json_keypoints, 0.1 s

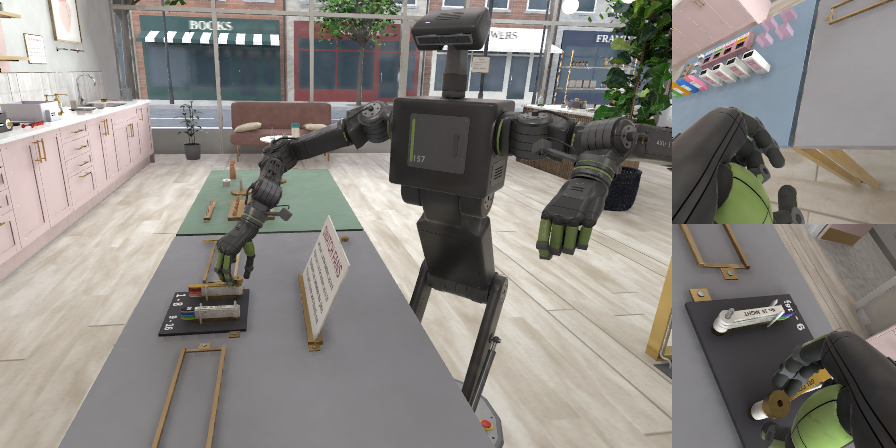R 517 -318 64, 0 -1 -100, 99 -17 0, 32, tips 15 23 124, 23 70 125, 6 70 125, -10 41 65, -21 39 60. L 428 370 267, 1 0 -100, -98 19 -1, 8, tips 17 -30 107, 18 -64 108, 7 -43 74, -10 -40 66, -22 -39 60. Base. Camera 1218 489 561, -77 -56 -32, -59 81 2
{"right": {"points": [517.0, -316.5, 184.1, 490.9, -313.2, 64.1, 542.1, -321.9, 64.0], "thumb": [14.7, 23.2, 124.2], "index": [23.4, 70.3, 125.4], "middle": [5.9, 69.9, 125.2], "ring": [-9.8, 40.5, 65.0], "little": [-21.5, 39.0, 59.7]}, "left": {"points": [427.1, 369.8, 386.8, 414.2, 373.0, 266.7, 442.1, 367.4, 266.9], "thumb": [17.2, -30.0, 106.5], "index": [17.6, -63.7, 108.0], "middle": [6.7, -43.2, 73.5], "ring": [-10.1, -40.3, 66.2], "little": [-21.6, -39.1, 59.8]}, "base": [0.0, 0.0, 0.000]}

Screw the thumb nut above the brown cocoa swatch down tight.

{"right": {"points": [516.1, -317.6, 185.0, 491.0, -323.1, 64.9, 542.2, -312.8, 65.1], "thumb": [14.6, 23.3, 124.2], "index": [23.4, 70.2, 125.5], "middle": [5.9, 70.0, 125.2], "ring": [-9.8, 40.6, 65.7], "little": [-20.9, 38.7, 59.4]}, "left": {"points": [427.6, 369.8, 386.5, 414.7, 373.1, 266.4, 442.6, 367.5, 266.6], "thumb": [17.2, -30.1, 106.7], "index": [17.5, -63.6, 107.9], "middle": [6.6, -43.6, 73.2], "ring": [-10.1, -40.4, 66.2], "little": [-21.0, -39.6, 59.3]}}
